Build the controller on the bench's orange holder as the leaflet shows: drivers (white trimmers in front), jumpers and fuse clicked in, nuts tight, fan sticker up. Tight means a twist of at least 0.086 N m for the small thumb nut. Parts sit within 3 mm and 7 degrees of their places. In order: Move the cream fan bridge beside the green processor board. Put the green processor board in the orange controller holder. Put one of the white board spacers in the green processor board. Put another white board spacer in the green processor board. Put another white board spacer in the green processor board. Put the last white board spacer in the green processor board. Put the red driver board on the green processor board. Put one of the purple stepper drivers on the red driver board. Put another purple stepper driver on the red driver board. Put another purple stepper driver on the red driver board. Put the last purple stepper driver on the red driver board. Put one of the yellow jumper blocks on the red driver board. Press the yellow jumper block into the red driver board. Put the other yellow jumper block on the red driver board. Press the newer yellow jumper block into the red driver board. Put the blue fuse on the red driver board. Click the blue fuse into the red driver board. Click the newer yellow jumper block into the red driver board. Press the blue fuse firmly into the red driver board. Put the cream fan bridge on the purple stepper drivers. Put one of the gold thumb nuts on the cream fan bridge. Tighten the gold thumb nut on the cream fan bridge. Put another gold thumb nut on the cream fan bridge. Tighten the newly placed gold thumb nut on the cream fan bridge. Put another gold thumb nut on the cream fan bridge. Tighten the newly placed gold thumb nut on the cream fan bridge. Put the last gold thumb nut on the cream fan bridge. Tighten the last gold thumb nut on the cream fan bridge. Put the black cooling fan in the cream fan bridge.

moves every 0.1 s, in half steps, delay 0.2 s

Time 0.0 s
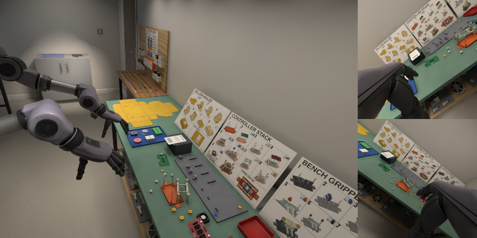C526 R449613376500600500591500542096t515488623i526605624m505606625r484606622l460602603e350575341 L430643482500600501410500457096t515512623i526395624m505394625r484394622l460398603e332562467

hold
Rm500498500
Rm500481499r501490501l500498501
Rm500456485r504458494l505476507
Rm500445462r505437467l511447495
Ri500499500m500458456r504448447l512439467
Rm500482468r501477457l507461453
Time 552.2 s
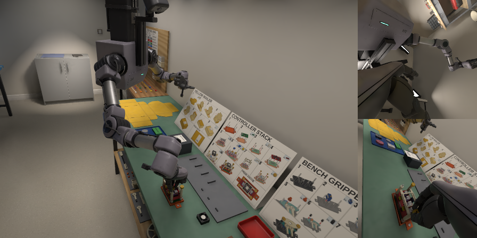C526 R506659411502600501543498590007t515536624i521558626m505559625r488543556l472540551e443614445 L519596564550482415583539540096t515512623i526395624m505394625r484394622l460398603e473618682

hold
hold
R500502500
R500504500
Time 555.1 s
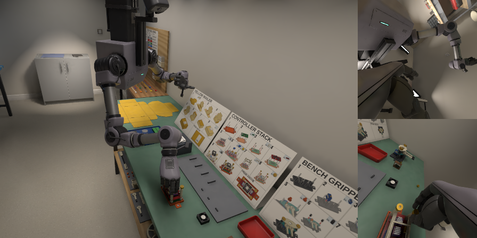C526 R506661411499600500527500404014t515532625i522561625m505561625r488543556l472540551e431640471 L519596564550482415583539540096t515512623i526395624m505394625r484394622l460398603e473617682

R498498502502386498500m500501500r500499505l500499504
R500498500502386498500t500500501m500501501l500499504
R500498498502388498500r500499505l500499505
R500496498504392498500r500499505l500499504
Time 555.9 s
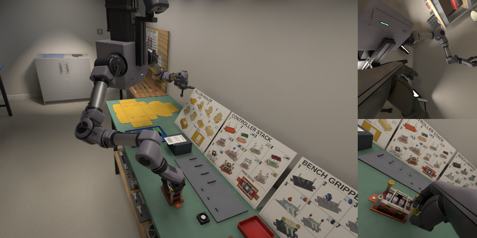C526 R505661410499600499594501535017t515531625i522563625m505562625r489541564l473538558e417619444 L519596564550482415583539540096t515512623i526395624m505394625r484394622l460398603e473618682

R502498504502424500500t500505500m500495500
R501498506502474502500t500505500m500501500
R496502502500532502500t500507498i500497499m500499499
R498502500500578502500t501512496i500494499m500496498r500500498l500500498
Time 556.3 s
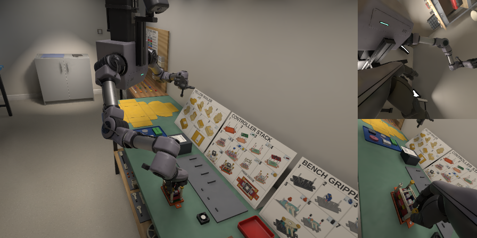C526 R506660410501600500546500589012t515534625i522562625m505559625r489540566l473538559e442614445 L519596564550482415583539540096t515512623i526395624m505394625r484394622l460398603e472618682

R498500502500604500500t502517493i499492497m500492496r500500497
R500500504500612500500i499491497m500492497l500500497
R502500504502612498500t503516494i499490497m500492497r500500497
R502498504500608496500r500500497l500500498
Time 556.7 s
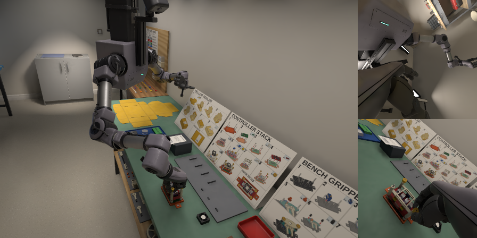C526 R505661410499600499581501559007t514538624i522561625m505559625r489540564l473538558e425618444 L519596564550482415583539540096t515512623i526395624m505394625r484394622l460398603e473617682

R502498504500608496500i499492497l500500498
R504500503500612498500r500500497l500500498
R504498501498612498500
R506498499498616498500r500501497l500501498
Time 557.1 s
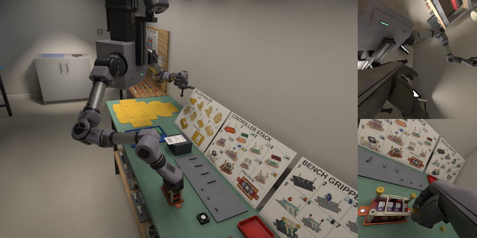C526 R506661411499600500598501481006t514537624i522560625m505558625r489540560l473538555e409623448 L519596564550482415583539540096t515512623i526395624m505394625r484394622l460398603e473618682

R504498498498616500500
R504498498498616502500t502515495i499493498m500494498l500500498
R503498496498612502500t501507498i500497499m500498499l500499500
R503498496498612502500t500501500i500501500m500501500r500499501l500499501
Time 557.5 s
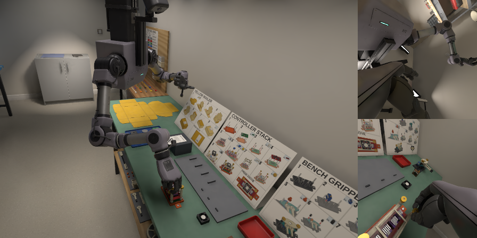C526 R506661411501600501551500414006t515537624i522560625m505557625r488541557l473539553e422638465 L519596564550482415583539540096t515512623i526395624m505394625r484394622l460398603e472618682

R502498498498576502500t500500499
R502498498498530502500t501501499i500502500m500502500
R500500498500472502500t501500499i500502500
R498500500500426502500t501500500i500503500m500502500
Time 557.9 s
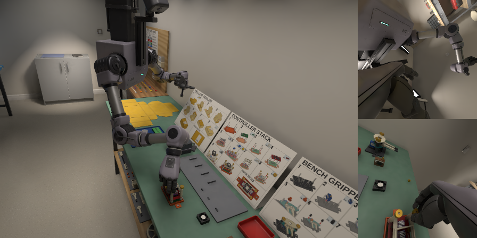C526 R507661411501600500479500402010t514534625i522560625m505558625r489540558l473538553e444639475 L519596564550482415583539540096t515512623i526395624m505394625r484394622l460398603e472618682

R498500500500398502500t501499500m500503500
R498500500500388500500i500501500
R498498500500384500500i500498500m500501500
R498498500500384500500
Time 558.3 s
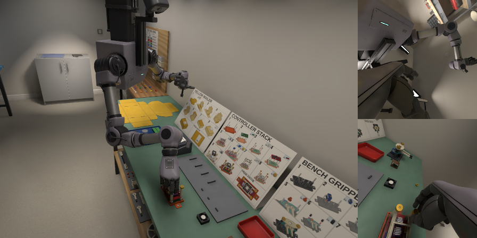C526 R506661411500600500522500403014t515533625i522563624m505560625r489540558l473538554e433640471 L519596564550482415583539540096t515512623i526395624m505394625r484394622l460398603e473617682

R498498502502384498500i500498500r500500501l500500501
R498500502504386498500t500499500r500500503l500500502
R498498498502386500500m500501500r500500503l500500502
R500496496502388498500i500500501r500500503l500500502
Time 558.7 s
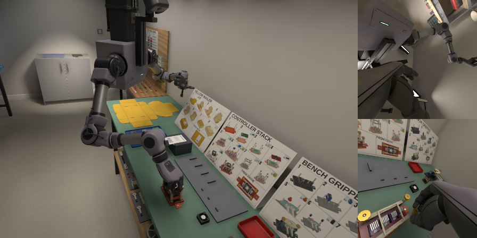C526 R506661411499600499588501452014t515532624i522561624m505562625r489540558l473538554e412629454 L519596564550482415583539540096t515512623i526395624m505394625r484394622l460398603e473617682

R500498498504390498500t500499500
R500498500504388500500t500501500i500501501r500500503l500500503
R500498500502386500500t500504500i500499500m500497501r500500504l500500503
R502498500502386500500t500505500m500496501r500500504
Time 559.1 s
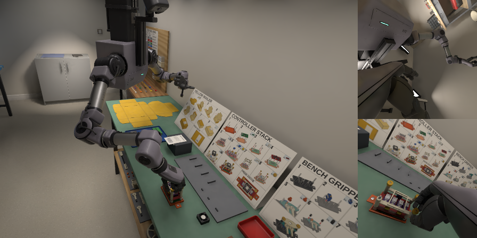C526 R505661411499600499595501532016t515531624i522562626m505562625r489540562l473538556e416619444 L519596564550482415583539540096t515512623i526395624m505394625r484394622l460398603e473618682

R502498502502412500500t500505500m500495500
R500496504502458502500t500505500m500501499
Rt500503499i500497499m500498499
Rt501510496i499494498m500495498r500500498l500500499
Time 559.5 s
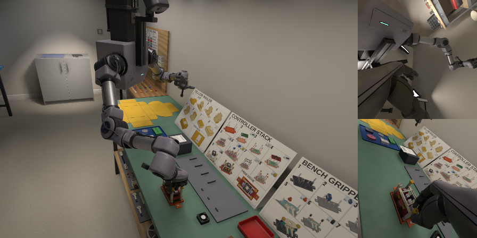C526 R506661410501600500547500588011t515534625i522562626m505559626r489540566l473538559e442615445 L519596564550482415583539540096t515512623i526395624m505394625r484394622l460398603e472618682

R500500504500500500500t502513495i499492498m500491497r500500497l500500497
R500500502500530500500t502510497i500495499m500494498
R500500500500576500500t503512496m500495498r500500497
R498500500500604500500t502512496i500495498r500500497l500500498
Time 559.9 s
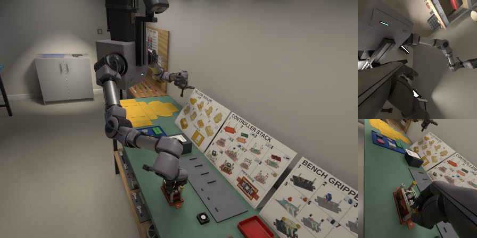C526 R506661411500600500542500591009t514535624i522559625m505558625r489540564l473538558e444614446 L519596564550482415583539540096t515512623i526395624m505394625r484394622l460398603e473618682

R498500502500612498500t501513496i500494498m500495498l500500498
R500500502500612498500t501514495i499492497m500493497r500500497l500500498
R502500502500610498500t501515494i499491497l500501498
R502500502500610496500m500492496r500501497l500501498
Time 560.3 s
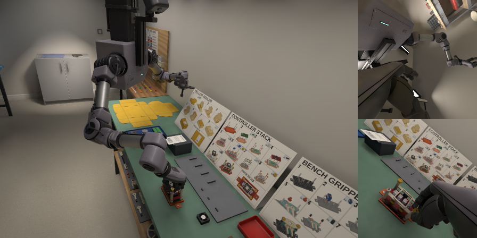C526 R506661411498600499590502544007t515537624i522560625m505558625r489540561l473538555e420619444 L519596564550482415583539540096t515512623i526395624m505394625r484394622l460398603e473617682

R502500502500612496500l500501498
R504500500498612498500m500493497r500501498l500501498
R504498500498614500500
R504498498498616500500
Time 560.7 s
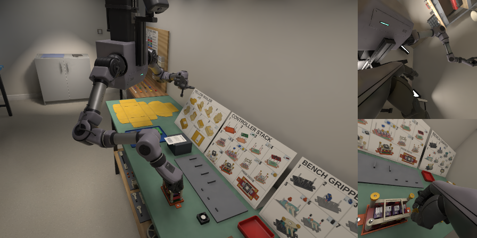C526 R506661411500600501594501465007t515537624i522559625m505558625r488541558l473539553e409626450 L519596564550482415583539540096t515512623i526395624m505394625r484394622l460398603e473618682

R502498498498614500500i499493497m500494497r500501499l500501499
R502498498498614502500t501508498i500497499m500497499
R501500496499616504500t500501500i500501500m500501500r500500501l500500501
R502498498499586504500t500500499r500499501l500499501
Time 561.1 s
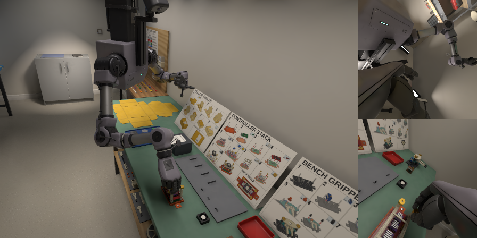C526 R506661411501600501536500407007t515536624i521559625m505557625r488542557l472540551e427639468 L519596564550482415583539540096t515512623i526395624m505394625r484394622l460398603e473618682

Rt500501499i500501500m500502500
R498500500498484502500t501501499i500501500
R498500500500434502500t501500500i500502500m500501500
R498500498500404500500t500499500i500502500m500502500
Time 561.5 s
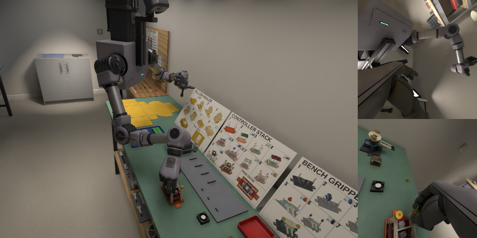C526 R507661411501600500478500403011t515533624i522560625m505559625r488541557l472539552e445638476 L519596564550482415583539540096t515512623i526395624m505394625r484394622l460398603e473618682

R498498498500390500500t500499500
R498498500500386500500
R500498502502386498500
R498500502502386498500
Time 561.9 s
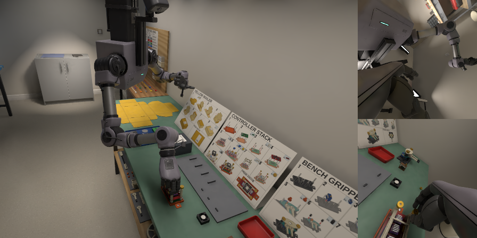C526 R506661411499600500539500408014t515532624i522562625m505561625r488541557l472539552e427639468 L519596564550482415583539540096t515512623i526395624m505394625r484394622l460398603e473617682

R498498500502384500500t500499500m500501500r500499504l500499503
R498498498502386500500r500499506l500499505
R500496498504388498500m500501500
R500498498504390498500r500500503l500499503
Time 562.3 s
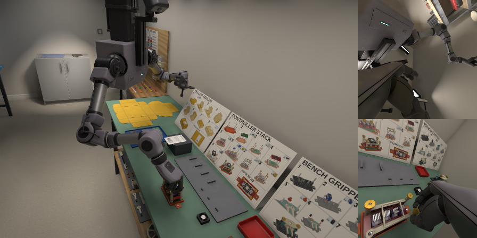C526 R506661411498600499595501468014t515532624i522562625m505561625r488541558l473539552e410626451 L519596564550482415583539540096t515512623i526395624m505394625r484394622l460398603e473617682

R500498498502390498500r500500502l500499502
R502498498502386498500t500501500i500498500m500497500r500500503l500499503
R502498498502386500500t500503500i500496500m500496500
R502496502502408502500i500501500m500496500
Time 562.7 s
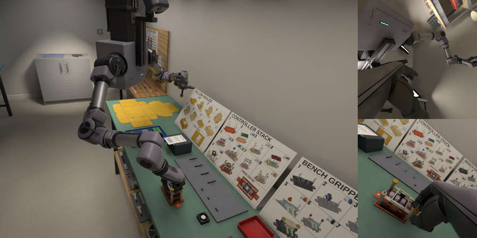C526 R505661411499600499588501547016t515532624i522563625m505562625r489540564l473538557e420618444 L519596564550482415583539540096t515512623i526395624m505394625r484394622l460398603e473618682

R500496504502454502500t500503501i500501500m500501500
R498498502500510502500t500503501
R496502500500562502500t500504499i500497499m500498499
R498502502500594500500t501510496i499492498m500492498r500500497l500500498
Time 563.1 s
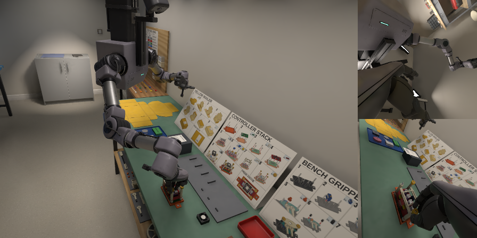C526 R506661410501600500545500589013t515533624i522563625m505559625r489540566l473537560e443614445 L519596564550482415583539540096t515512623i526395624m505394625r484394622l460398603e472618682

R500500504500610500500t501515493i499489497m500489496
R500498504502610498500t502514495m500491497r500500497l500500497
R500498502501610496500r500500497
R502498502500610498500i499493498l500500498
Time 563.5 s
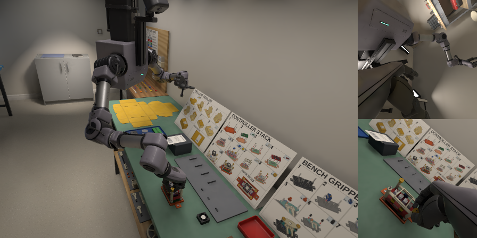C526 R506661411498600499588502548007t515537623i522560625m505558625r489540564l473537558e421619444 L519596564550482415583539540096t515512623i526395624m505394625r484394622l460398603e473617682

R502500502500612498500r500500497l500500498
R504500501498612498500r500500497l500500498
R504498500498616498500
R504498500498616500500t501514495r500501497l500501498
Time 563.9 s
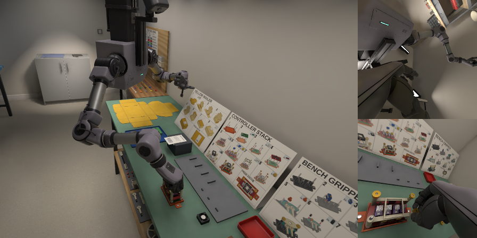C526 R506661411499600501595501470007t515537624i522560625m505557625r489540561l473537556e409625450 L519596564550482415583539540096t515512623i526395624m505394625r484394622l460398603e473618682

R504498498498614500500
R502498498498614502500t501509497i500496498m500496498r500500499l500500499
R502498498498614502500t500502500i500499500m500499500r500499501l500499501
R502498498498598502500t501500500i500501500m500501500r500499502
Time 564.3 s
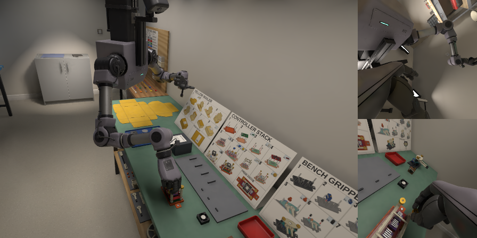C526 R506661411501600501540500408007t515536624i522559625m505556625r488541557l473538553e426639468 L519596564550482415583539540096t515512623i526395624m505394625r484394622l460398603e472618682

R502498498498550502500t500500499i500501500m500501500
R500500500498494502500t501500499i500502500m500501499
R498500500500444502500i500502500m500501499
R498500500500408502500t500499500i500503500m500503500
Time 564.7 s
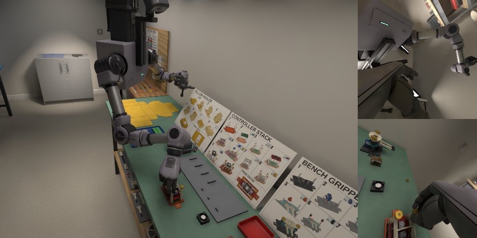C526 R507661411501600500478500402010t515534624i522560625m505558625r489540558l473537554e445638475 L519596564550482415583539540096t515512623i526395624m505394625r484394622l460398603e473618682

R498500498500390500500t500499500i500501500
R498498500500386500500
R498498500500384500500
R500498502502386498500m500501500r500500501l500500501
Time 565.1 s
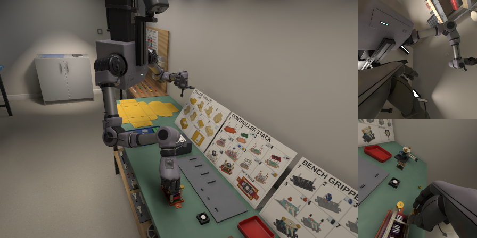C526 R506661411499600500534500406014t516532624i522563625m505561625r489540559l473537554e429639469 L519596564550482415583539540096t515512623i526395624m505394625r484394622l460398603e473617682

R500498502504386498500t499499500m500502500r500500504l500500503
R498498500504386498500r500500505l500500504
R498498496502388498500r500500505
R500498496502392500500i500501500l500501502
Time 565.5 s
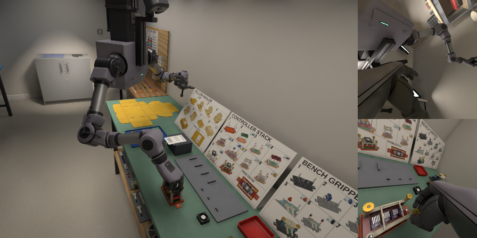C526 R506661411499600499593501464015t516532624i522562625m505562625r489540560l473537555e410627452 L519596564550482415583539540096t515512623i526395624m505394625r484394622l460398603e473617682

R502498498502390500500r500500502
R502496500504388500500t500501500m500498500r500500502l500500501
R500498500502386500500t500503500i500501500m500496500r500500501l500500501
R502498502502398500500m500496500
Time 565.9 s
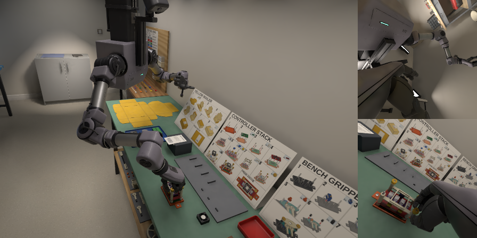C526 R505661410499600499590501544016t515532624i522563625m505563625r489540565l473538559e419619444 L519596564550482415583539540096t515512623i526395624m505394625r484394622l460398603e473618682

R502496504502442502500t500503500m500501500
Rt500503500i500501500m500502500
Rt500501500i500499500m500499500
Rt501506498i500496499m500494498r500500498l500500498
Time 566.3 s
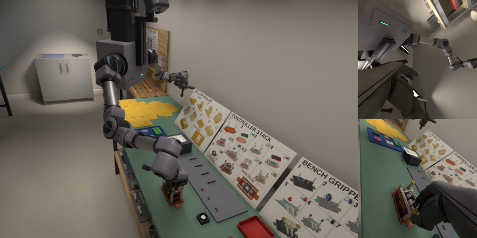C526 R506661410501600500544500590014t515533624i522564625m505560625r489540566l473538560e443614445 L519596564550482415583539540096t515512623i526395624m505394625r484394622l460398603e472618682

Rt502512496i499493498m500491497r500500497
Rt502515495i499493498m500492497r500500497l500500497
Rt501515495r500500497
Rm500492497r500500497l500500498
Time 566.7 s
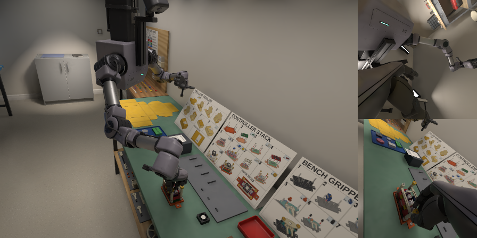C526 R506661410500600500543500590010t515535624i522561624m505559625r489540564l473538558e444614446 L519596564550482415583539540096t515512623i526395624m505394625r484394622l460398603e473618682

Rt501511496i500498499m500493497r500500497l500500498
Rt501509497i500499500m500494498r500500497l500500498
Rr500501497l500500498
Ri500498500l500501498
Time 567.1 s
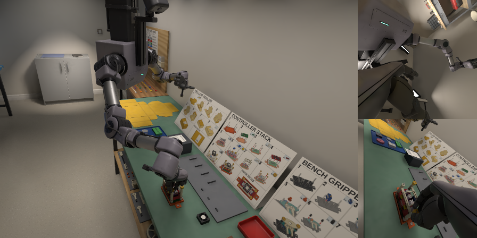C526 R506661410500600500543500590008t515536624i522560624m505559625r489540561l473538556e444614446 L519596564550482415583539540096t515512623i526395624m505394625r484394622l460398603e473618682

R500500502500532500500r500501498l500501498
R500500502500578500500
R498500502500606500500t500511497r500501499l500501498
R500500502500614498500t500512496i500497499
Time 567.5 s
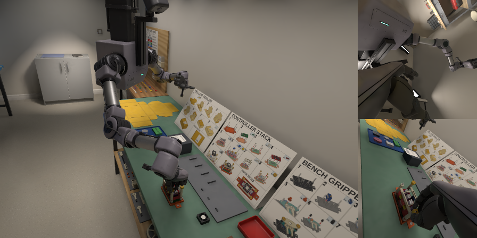C526 R506661410500600499551501586009t516535624i522560625m505558625r488541557l473538553e441615445 L519596564550482415583539540096t515512623i526395624m505394625r484394622l460398603e473618682

R500500504500612498500t501513496i500495499m500493497r500501499l500501499
R502500504500614496500t502514495i500495498r500501499l500501499
R504500503500614496500
R504500501500612496500
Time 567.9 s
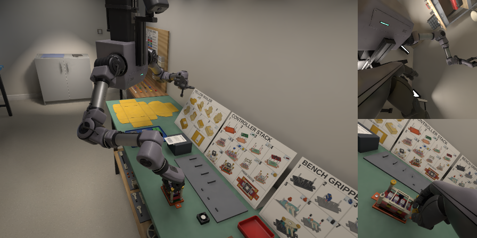C526 R506661411498600500597502523007t514537623i522560625m505558625r488542556l472539551e414619444 L519596564550482415583539540096t515512623i526395624m505394625r484394622l460398603e473617682

R504500500498612498500
R504500500498612500500
R504500498498616500500
R504498498498614500500t503512496m500494497
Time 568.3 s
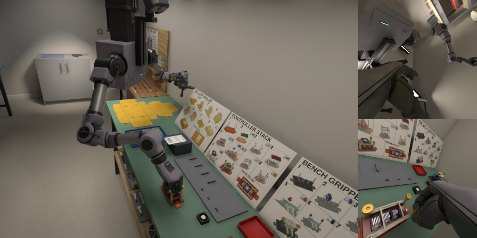C526 R506661411500600501582501443007t514537624i522560624m505558625r488543556l472540550e412631455 L519596564550482415583539540096t515512623i526395624m505394625r484394622l460398603e473618682

R504498498498614502500t501506498i500498500m500498499
R504498498499614504500t499500500i500501500m500501500
R502498498499578504500t499500500
R500498498498528502500t501500500i500501500m500501500
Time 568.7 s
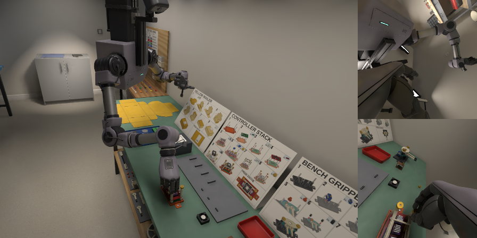C526 R506661411501600501512501401007t514536624i522559624m505557625r488543556l472540550e435640472 L519596564550482415583539540096t515512623i526395624m505394625r484394622l460398603e472618682

R498500498498472502500t501500500i500502500
R498500500498426502500t501500499m500501500
R498500500500400500500i500501500
R498500500500390500500i500499500m500501500
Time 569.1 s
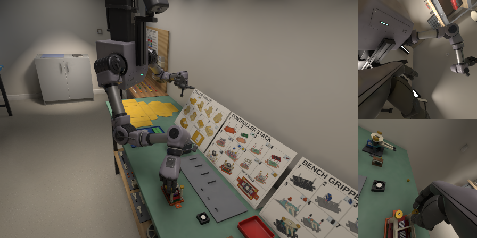C526 R507661411500600500487500401011t514534624i522561624m505559625r488543556l472540550e443639475 L519596564550482415583539540096t515512623i526395624m505394625r484394622l460398603e473618682

R498500500500386500500i500498500
R498500500500384500500i500497500
R498498500502384498500
R498498500504384498500
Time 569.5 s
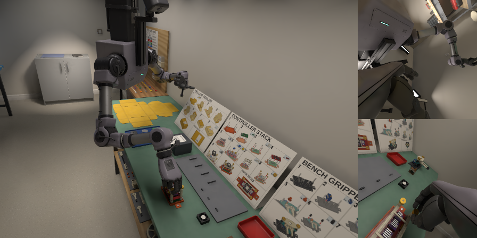C526 R506661411499600500560500420012t514534623i522561624m505561625r488543556l472540550e421637464 L519596564550482415583539540096t515512623i526395624m505394625r484394622l460398603e473617682

R498498498502386500500
R500498496502390498500
R500498498502386498500
R500498496502388500500t501497501i500502501m500499500r500498505l500498504
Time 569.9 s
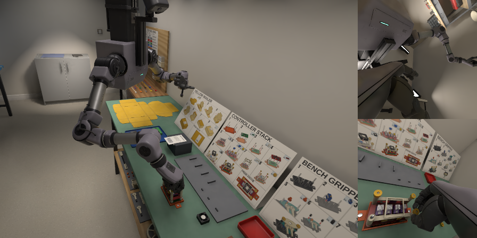C526 R506661411498600499600501493012t514534623i522560624m505561625r488543556l472540550e410622447 L519596564550482415583539540096t515512623i526395624m505394625r484394622l460398603e473617682

R500498496502386500500i500502501m500496500r500497510l501497509
R500498498502388500500m500495500
R500496502502422502500t500500501i500499500m500499500
Rt501507499i500496499m500497498r500500501l500501501
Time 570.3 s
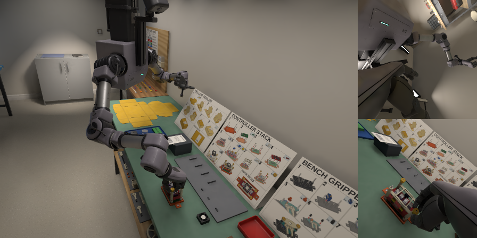C526 R506661410500600499572501570014t515532624i522562625m505560625r489541560l473538554e430618444 L519596564550482415583539540096t515512623i526395624m505394625r484394622l460398603e473618682

R496502502500526502500t501515496i499492498m500495497r500500497l500500498
R498502500500576502500t501517494i499491497m500492496
R498502502500602502500t501514495m500493497r500500497l500500497
R499500504500610500500t503513495i499491497m500493497r500500497
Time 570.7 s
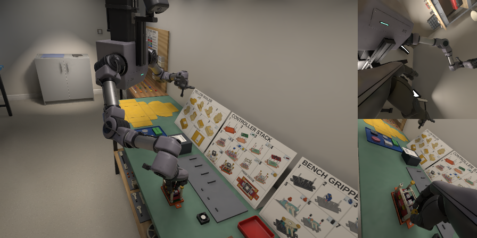C526 R506661410500600499552500585009t515534624i522560625m505557625r489540565l473538559e440615445 L519596564550482415583539540096t515512623i526395624m505394625r484394622l460398603e473618682

R500500504500612498500l500500498
R500500504501614496500r500500497l500500498
R502500504500614496500r500501497l500500498
R502500502500612498500
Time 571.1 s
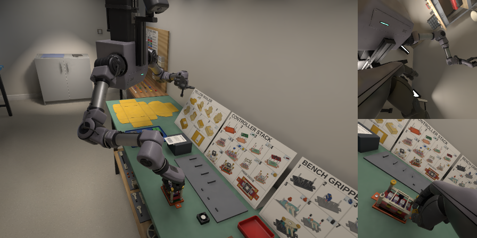C526 R506661411498600499597502523007t515536623i521559625m505557624r489540561l473538556e414619444 L519596564550482415583539540096t515512623i526395624m505394625r484394622l460398603e473617682

R502500502500614498500t502513496r500501498l500501498
R502500500498616498500
R502500500498616500500
R502500500498616502500t502512496i499493498r500501499l500501499
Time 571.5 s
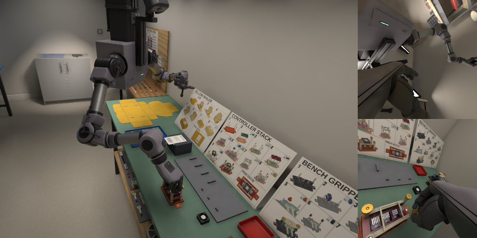C526 R506661411500600501582501443007t515536623i521558625m505557624r488541557l473538553e412631455 L519596564550482415583539540096t515512623i526395624m505394625r484394622l460398603e473618682

R502500500498616502500t501506498i500497499m500497499
R502500500498612502500t500500499i500501500m500501500r500500501l500500501
R502500500498578502500t500499500r500499501l500499501
R502500500498528502500i500501500m500501500
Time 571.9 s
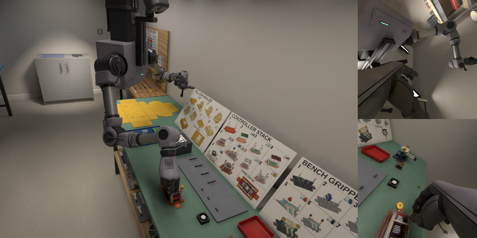C526 R506661411501600501511501401007t515535624i521558625m505556624r488542556l473539552e435640472 L519596564550482415583539540096t515512623i526395624m505394625r484394622l460398603e472618682

R500500500500472502500i500501500m500501500
R498500500500426502500t500499500i500502500m500502500
R498500500500398500500
R498500500500390498500
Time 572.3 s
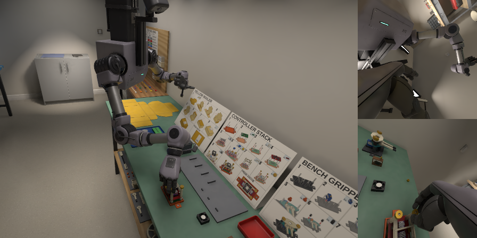C526 R507661411500600500486500401011t515533624i522560625m505558625r488541557l473538553e443639475 L519596564550482415583539540096t515512623i526395624m505394625r484394622l460398603e473618682

R500498500500388498500
R498498502502388500500i500501500m500502500r500499503l500500502
R498498502502386500500t500499500r500499505l500499504
R498498500502384498500m500502500r500499505
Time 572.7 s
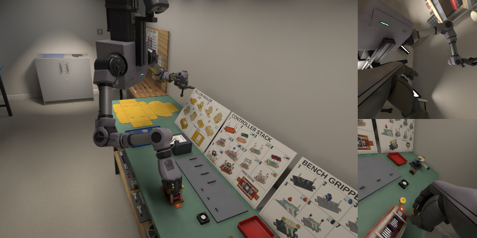C526 R506661411499600499561500421013t515532624i522561625m505560625r488541557l473538553e420637463 L519596564550482415583539540096t515512623i526395624m505394625r484394622l460398603e473617682

R498498498504388498500r500500504l500500503
R500498498504388498500i500501500r500500503l500500502
R502498498504388498500l500500502
R500498498502384500500t500499501r500500502l500500502
